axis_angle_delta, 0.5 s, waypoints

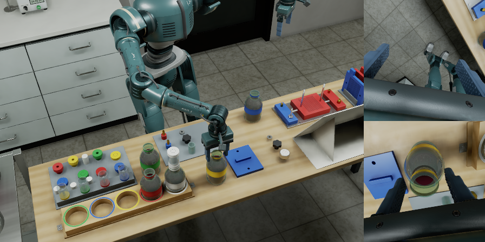R 595 -248 940, 0 0 -100, -37 -93 0, 64. L 371 420 1119, 1 0 -100, 29 -96 1, 110. Base. Camera 1334 -1057 2169, -55 47 -69, 68 73 -3

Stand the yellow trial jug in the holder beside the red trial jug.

right position: 0.0 0.0 0.0; gripper: 3.2
base: 0.0 0.0 0.0
